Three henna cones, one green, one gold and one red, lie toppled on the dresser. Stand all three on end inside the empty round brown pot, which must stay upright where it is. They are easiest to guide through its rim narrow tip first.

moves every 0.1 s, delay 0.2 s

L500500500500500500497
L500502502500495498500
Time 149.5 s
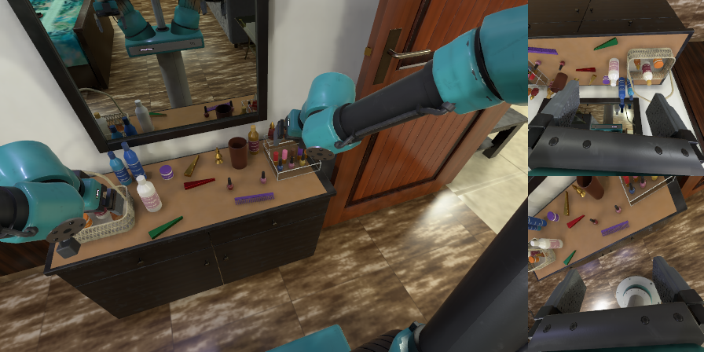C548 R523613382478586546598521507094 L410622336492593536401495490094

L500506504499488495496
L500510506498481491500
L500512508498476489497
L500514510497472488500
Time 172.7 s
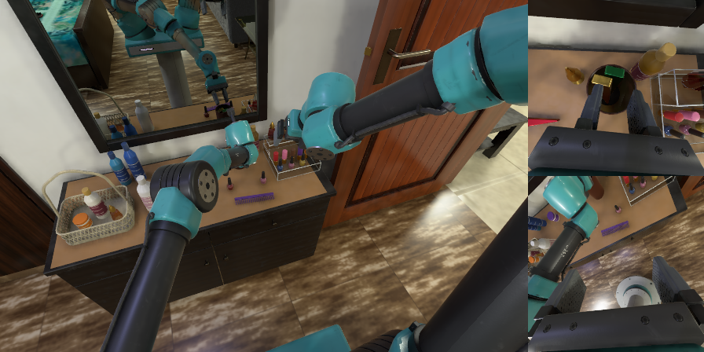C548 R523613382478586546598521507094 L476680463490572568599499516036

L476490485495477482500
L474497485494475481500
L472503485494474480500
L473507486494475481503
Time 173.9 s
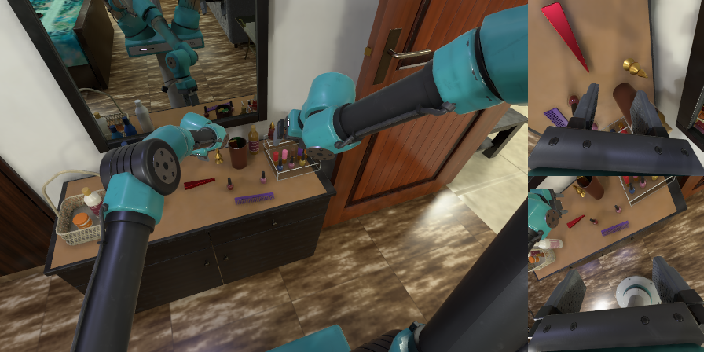C548 R523613382478586546598521507094 L444683444499593538513463592051

L476521485491475483500
L477522486491475483500
L479522487491476483500
L481524488491478483500
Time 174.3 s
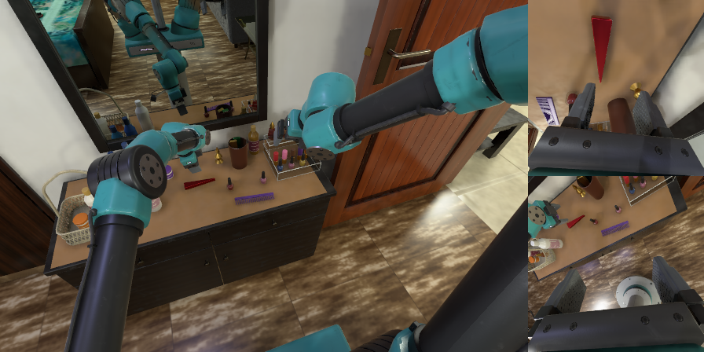C548 R523613382478586546598521507094 L433692438511596527469477592055

L487526492493482487500
L493527495495488491500
L498525498498494495500
L500522500
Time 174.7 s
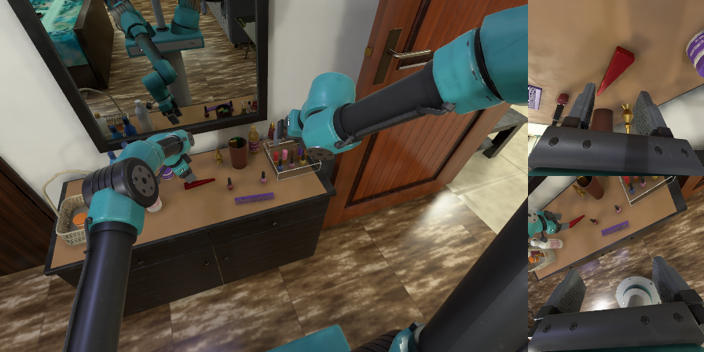C548 R523613382478586546598521507094 L426703433525594522440497580055

L501512501
hold
hold
hold
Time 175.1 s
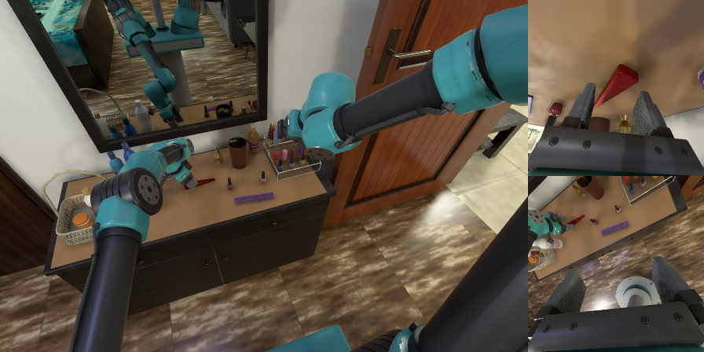C548 R523613382478586546598521507094 L426710433527594522437500578055

L499506502
L499512504
L499514503
L500510502
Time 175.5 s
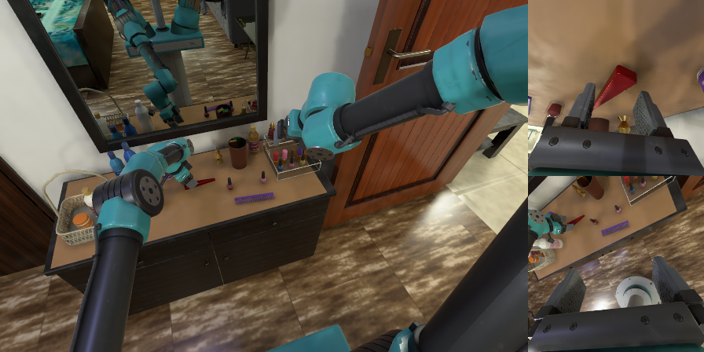C548 R523613382478586546598521507094 L426712434527594522437500578055

L500506500
hold
hold
L500500500500499500486
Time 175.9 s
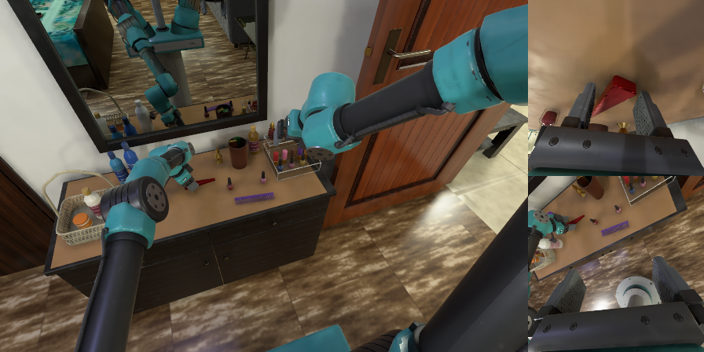C548 R523613382478586546598521507094 L426716434527594522437500578055

hold
hold
hold
L500500500500500500488
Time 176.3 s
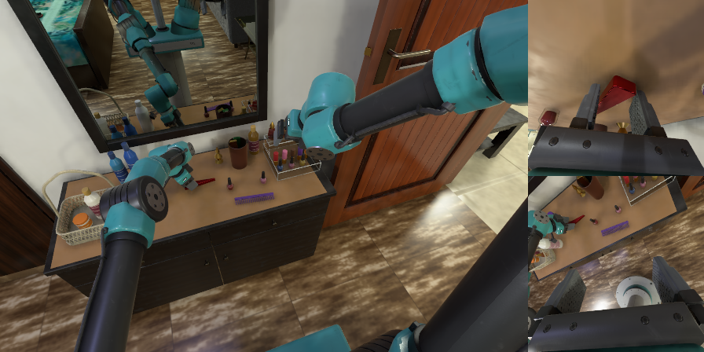C548 R523613382478586546598521507094 L426716434527594522437500577041

hold
hold
L500500500500500500497
hold
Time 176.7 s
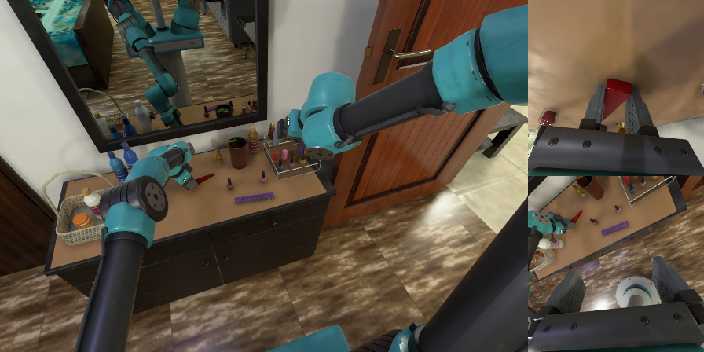C548 R523613382478586546598521507094 L426716434527594522437500577030

hold
L501487501502503500500
L503473502505506500500
L506467505512512500500
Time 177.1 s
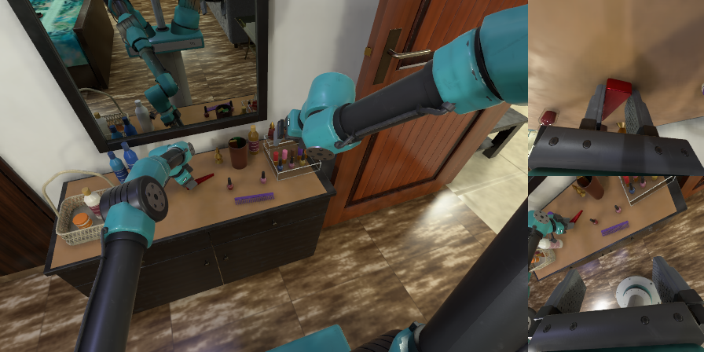C548 R523613382478586546598521507094 L426715434527594522437500578030

L510469505518518500500
L512468506521520501500
L514468506522520502500
L515469505523518503500
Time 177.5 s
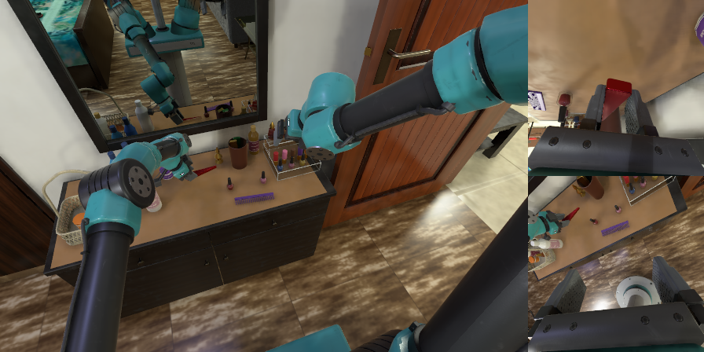C548 R523613382478586546598521507094 L429701436532588535454482587030

L516470504523517505500
L517471504521516507500
L519470505521515509500
L520469506522514511500
